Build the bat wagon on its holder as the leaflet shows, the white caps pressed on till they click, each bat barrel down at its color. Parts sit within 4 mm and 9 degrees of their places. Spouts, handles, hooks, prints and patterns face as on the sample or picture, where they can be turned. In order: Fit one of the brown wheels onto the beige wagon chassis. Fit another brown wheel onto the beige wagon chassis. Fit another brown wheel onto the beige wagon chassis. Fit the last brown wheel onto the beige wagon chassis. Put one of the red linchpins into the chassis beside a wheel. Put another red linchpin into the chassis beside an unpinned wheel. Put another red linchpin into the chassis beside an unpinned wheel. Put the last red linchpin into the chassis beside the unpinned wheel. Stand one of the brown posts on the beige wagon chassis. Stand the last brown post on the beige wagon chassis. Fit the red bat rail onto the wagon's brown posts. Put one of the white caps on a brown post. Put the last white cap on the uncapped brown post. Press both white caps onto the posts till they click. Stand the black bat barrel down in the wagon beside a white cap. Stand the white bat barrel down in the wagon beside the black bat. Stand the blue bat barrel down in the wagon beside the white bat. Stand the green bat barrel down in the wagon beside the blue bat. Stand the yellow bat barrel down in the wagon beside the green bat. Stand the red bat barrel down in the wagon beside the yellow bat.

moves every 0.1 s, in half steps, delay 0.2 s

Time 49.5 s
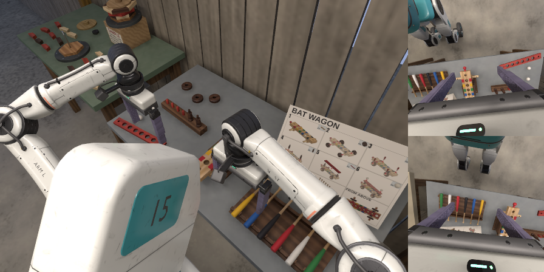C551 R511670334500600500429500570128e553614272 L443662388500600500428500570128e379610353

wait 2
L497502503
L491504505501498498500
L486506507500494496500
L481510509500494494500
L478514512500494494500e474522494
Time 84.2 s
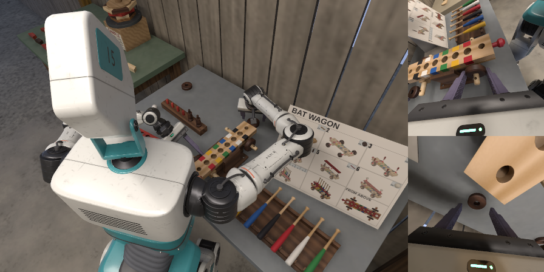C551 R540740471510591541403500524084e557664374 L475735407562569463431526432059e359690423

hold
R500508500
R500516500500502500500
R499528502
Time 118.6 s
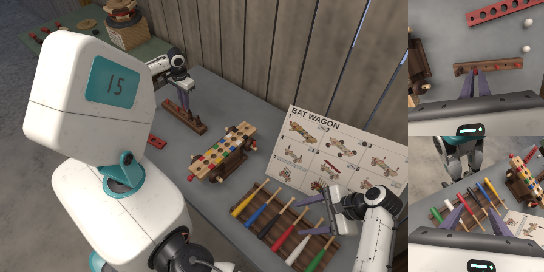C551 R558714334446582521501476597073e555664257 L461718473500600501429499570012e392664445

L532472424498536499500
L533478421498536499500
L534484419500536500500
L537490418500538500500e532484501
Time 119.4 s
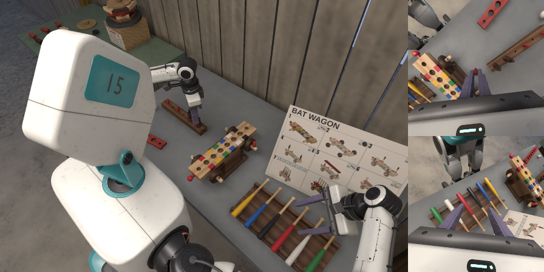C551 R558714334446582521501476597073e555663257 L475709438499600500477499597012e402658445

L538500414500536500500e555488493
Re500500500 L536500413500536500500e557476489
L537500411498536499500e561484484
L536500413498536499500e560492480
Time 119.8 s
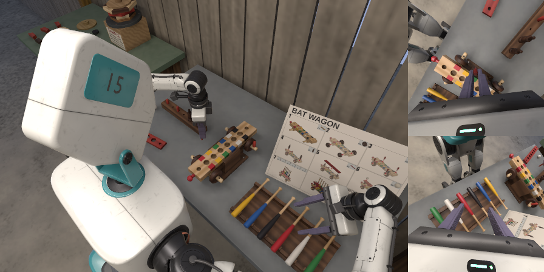C551 R558714334446582521501476597073e555663257 L483709419500600501504499600012e413657444

Re502496501 L536502413498538499500
L535502417500536500500
L532506424500536500500
L528520434498536499500
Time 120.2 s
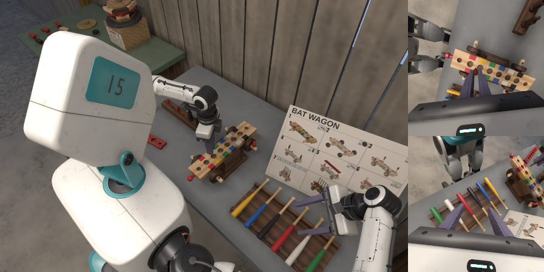C551 R559714334446582521501476597073e555663257 L491709400500600500532500595012e427654439

L524530447498536499500
L517538459498536499500
L511542474500532500500
L506540485501526498500
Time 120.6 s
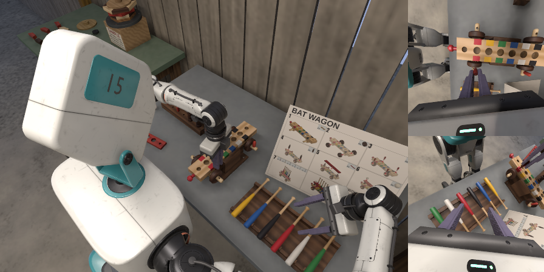C551 R559714334447582521501476597073e555662257 L497714386499600500557500582012e438656433

L503532493501518498500
L501522498500512500500
hold
hold
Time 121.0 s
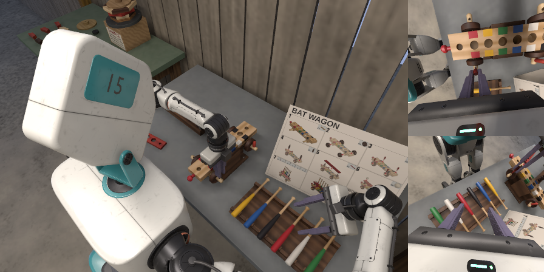C551 R558714334446582521501476597073e555662257 L498722383500600501570499571012e441660431

L500500500
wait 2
L500502500498500499500
L500506500
L499512502
L499516502
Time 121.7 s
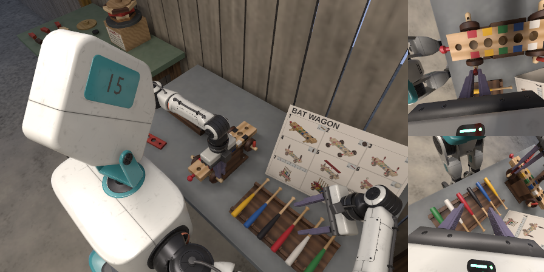C551 R558714334446582521501476597073e555662257 L498723383500600500571500570012e441661432

L502518501
L500520500
L500520500
L500516500
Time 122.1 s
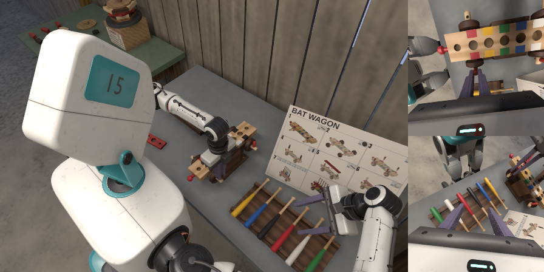C551 R558714334446582521501476597073e555662257 L498726383500600500571500570012e441663432

L500508500
hold
L500500500
hold
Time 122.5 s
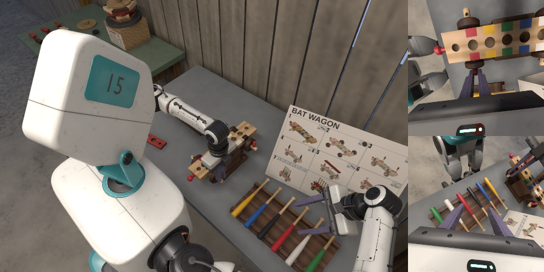C551 R558714334446582521501476597073e555662257 L498729383500600500571500570012e440665432

L500500500500500500514
hold
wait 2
L500498500
L500490500
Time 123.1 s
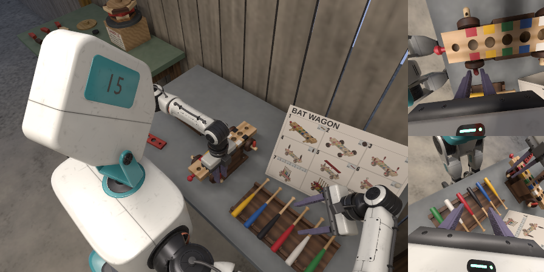C551 R558714334446582521501476597073e555662257 L498729383500600500571500570026e440665432

L499478502
L495466511
L489460526501500498507
L475468548
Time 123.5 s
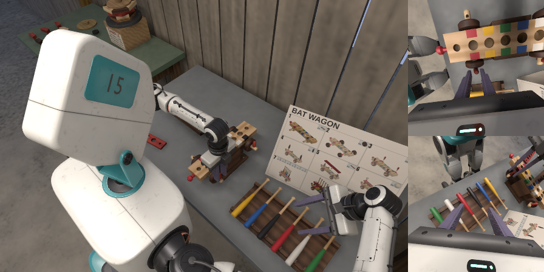C551 R558714334446582521501476597073e555662257 L498726384500600500571500570026e440664432

L465480572
L459490587
L455494592499500502500
L454494594e421492528
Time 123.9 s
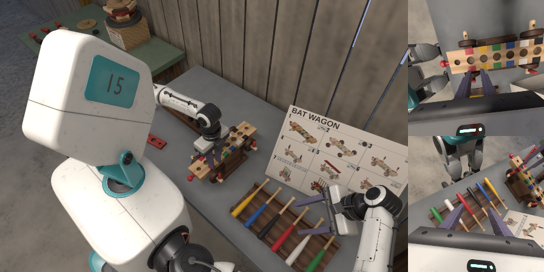C551 R558714334446582521501476597073e555662257 L492720396501600500571499570033e432661437

L454492594e426488521
L454494594e426494517
L457494593e427496513
L456494594
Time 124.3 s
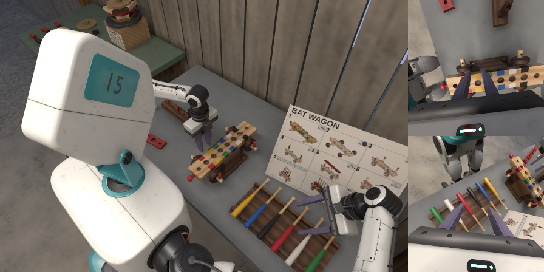C551 R558714334446582521501476597073e555662256 L482718416501600499571500570033e414659443

L454494594
L454492594
L455494592
L457494593
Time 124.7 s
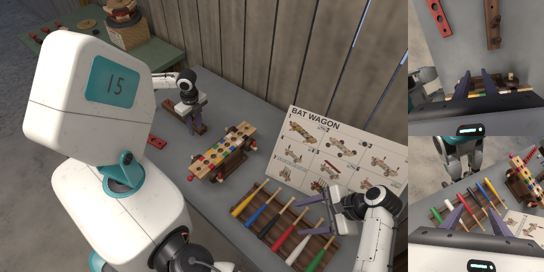C551 R558714334446582521501476597073e555662256 L472717437501600499571500570033e399659445

L457496593
L457502593e468490498
L456510590e479496498
L459518587e486504498
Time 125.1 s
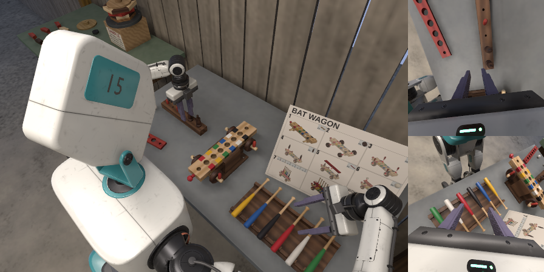C551 R558714334446582521501476597073e555662256 L463716457501600499571500570033e390659445

L460528585e489504500
Re498508499 L461536583e494508500
L462540580
L467542569
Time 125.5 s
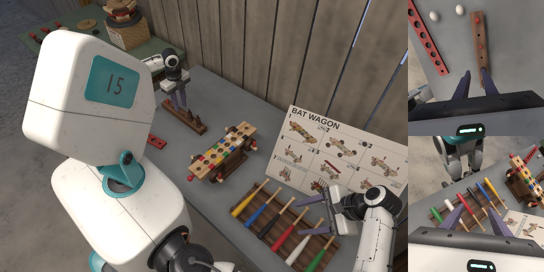C551 R558714334447582521501476597073e555662256 L454721477500600499571500570033e386658445

L473542558
L483530541
L488518523
L495508511
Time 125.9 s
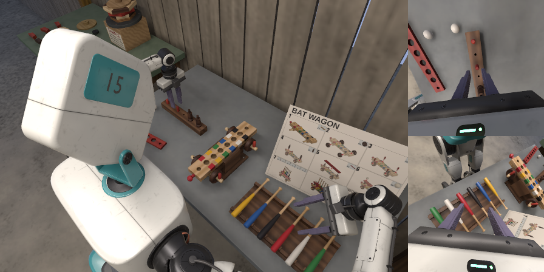C551 R558714334446582521501476597073e555663257 L447729491500600499571500570033e388662445

hold
hold
hold
L500506500
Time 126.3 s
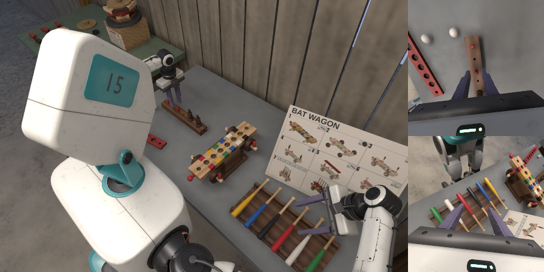C551 R558714334446582521501476597073e555663257 L446731493500600500571500570033e388663445

L500516500
L500528500
L502536501
L502532501
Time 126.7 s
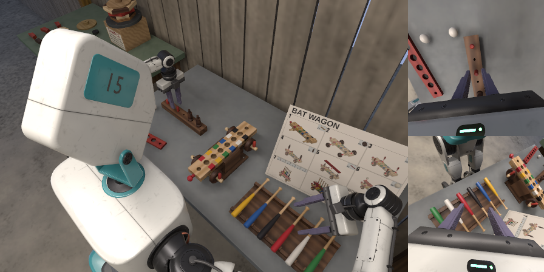C551 R558714334446582521501476597073e555663257 L446733493500600500571500570033e388663445

L500522500
L500510500502500501500
hold
L500500500
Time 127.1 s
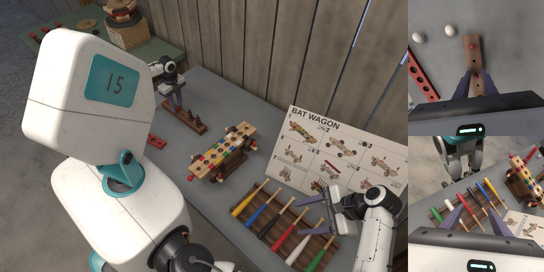C551 R558714334446582521501476597073e555663257 L446739493500600500571500570033e389666445

L500500500500500500467
hold
hold
hold
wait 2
